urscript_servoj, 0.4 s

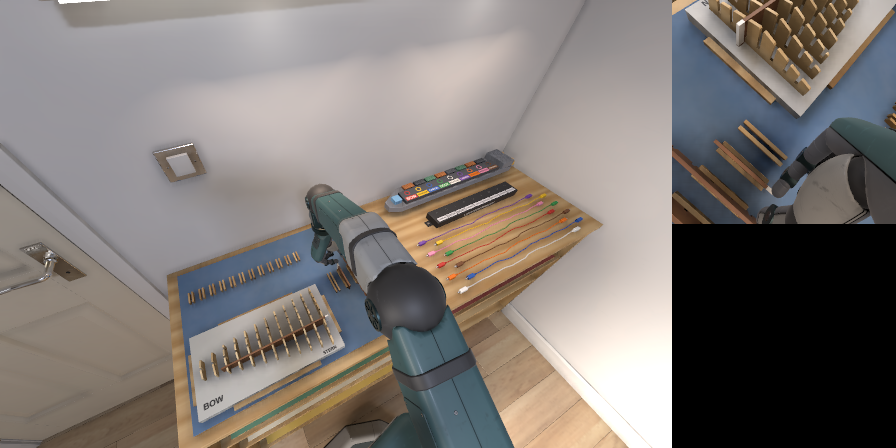R joints -73 58 57 69 -95, 274 582 896, 57 -17 -80, -79 13 -60, 4, tips 16 33 125, 16 61 125, 7 43 74. Torso joints 613. Base. Head 52 49. Camera -11 234 1562, 41 52 -75, 78 -62 0
servoj([-1.2750, 1.0103, 0.9939, 1.1968, -1.6545])
rq_move(244)
set_thumb([0.016, 0.033, 0.125])
set_index([0.016, 0.061, 0.125])
set_middle([0.007, 0.043, 0.074])
set_torso([0.613])
set_base([0.000, 0.000, 0.0000])
set_head([0.8997, 0.8487])

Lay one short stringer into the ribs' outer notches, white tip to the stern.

servoj([-1.2648, 1.0772, 0.9556, 1.1668, -1.6651])
